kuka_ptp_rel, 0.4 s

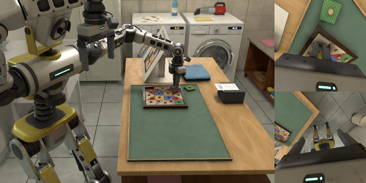R joints 150 14 -108 82 -33 100 -117, 340 -33 438, 0 0 -100, 0 -100 0, 110. L joints 46 96 -65 75 -81 74 -144, 296 640 60, 0 0 -100, 85 -53 0, 12. Torso joints 397. Base. Camera 876 -600 743, -50 72 -48, 83 56 -1

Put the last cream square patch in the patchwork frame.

L: PTP_REL {A1 -0.52, A2 -0.43, A3 -0.67, A4 -0.33, A5 0.21, A6 -1.18, A7 -0.11}
L: GRIP(0.4)
